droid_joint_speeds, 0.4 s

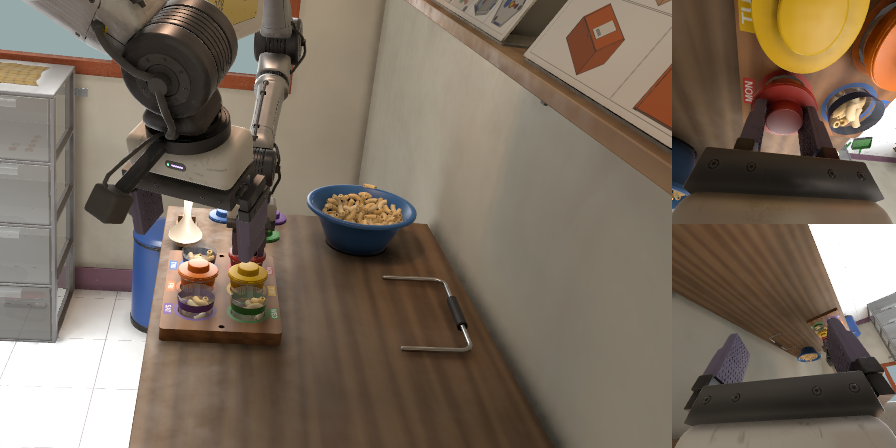R joints 46 113 -70 123 113 -60 -84, 255 -506 471, 2 31 -95, -100 7 0, 94. L joints -11 55 -73 114 4 -58 9, 60 270 79, 0 0 -100, -93 -36 0, 40. Torso joints 630. Base. Camera 503 -1142 775, -17 91 -39, 96 24 13

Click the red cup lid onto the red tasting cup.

[0.00, 0.00, 0.00, 0.00, 0.00, 0.01, 0.00, 0.00, 0.00, 0.01, 0.00, 0.03, 0.00, -0.01, 0.00, 0.42, 0.002, 0.000, 0.000, 0.000]
